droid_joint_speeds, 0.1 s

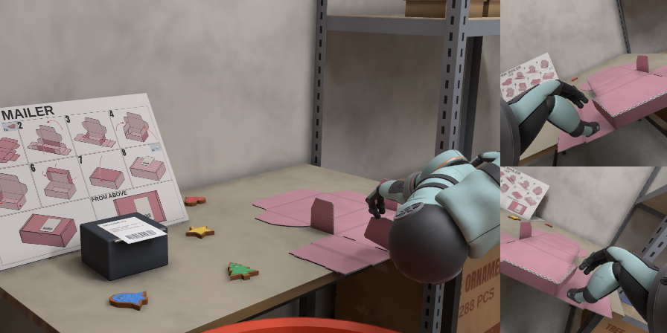R joints 59 72 -81 131 15 -65 139, 473 -165 88, 32 39 -86, 95 -12 30, 40, tips 12 13 104, 18 65 105, 3 66 105. L joints 36 56 -50 129 24 -71 113, 475 128 88, 32 -40 -86, -95 -10 -30, 39, tips 12 -13 104, 18 -66 105, 3 -65 105. Torso joints 237. Base. Camera -171 1102 471, 70 -67 -25, -69 -73 1

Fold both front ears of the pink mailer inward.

[-0.15, -0.08, 0.13, 0.05, 0.11, -0.34, 0.33, 0.50, 0.000, 0.000, 0.000, 0.000, 0.000, 0.000, 0.000, 0.000, 0.000, -0.14, -0.17, 0.11, 0.04, -0.01, -0.33, 0.29, 0.51, 0.000, 0.000, 0.000, 0.000, 0.000, 0.000, 0.000, 0.000, 0.000, 0.000, 0.000, 0.000, 0.00]
